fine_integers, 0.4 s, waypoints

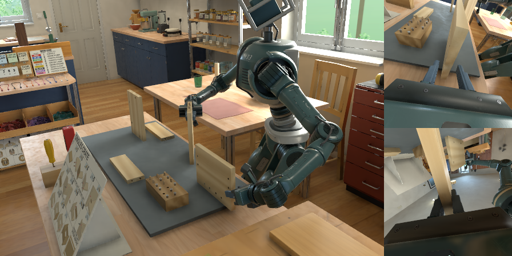R 376 25 189, 0 100 -1, -100 0 0, 18. L 223 510 97, 45 -79 -42, -87 -49 1, 42. Base. Camera 320 1534 737, 3 -93 -37, -100 -1 -5
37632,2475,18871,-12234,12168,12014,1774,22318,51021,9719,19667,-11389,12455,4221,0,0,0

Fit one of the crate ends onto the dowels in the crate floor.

37616,2488,18815,-12289,12210,11991,37,25432,45740,6887,19682,-11380,12458,4221,1,-2,1
